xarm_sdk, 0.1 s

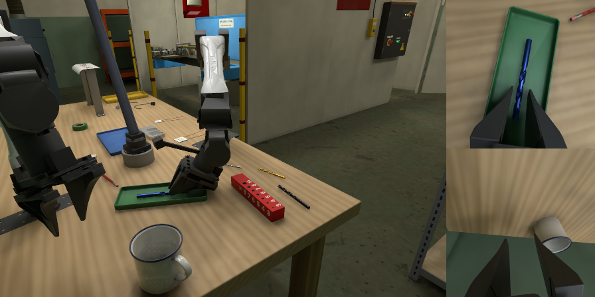R 350 -310 945, 37 8 -93, -23 97 0, 42. L 252 -46 841, -31 -40 -86, -80 59 1, 25. Camera 789 -381 1230, -65 64 -41, 71 70 -3
right.set_servo_cartesian([349.8, -309.6, 944.7, -179.8, 22.0, -166.7])
right.set_gripper_position(476)
left.set_servo_cartesian([251.5, -45.9, 841.4, 179.1, -30.3, -126.0])
left.set_gripper_position(283)

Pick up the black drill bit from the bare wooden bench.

right.set_servo_cartesian([354.2, -302.0, 945.3, -179.1, 23.4, -164.4])
left.set_servo_cartesian([247.8, -42.5, 848.4, 177.0, -30.0, -125.6])
left.set_gripper_position(280)
